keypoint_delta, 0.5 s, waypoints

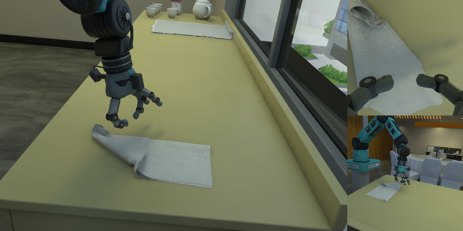R -67 338 626, 22 97 0, 53 -12 84, 24, tips 0 -20 108, 19 86 109, 0 18 109, -19 86 109. Camera 385, 4 45 89, 100 -8 0

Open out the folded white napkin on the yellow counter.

R563522497442503507469511496t500500500i500500500m500500500r500500500
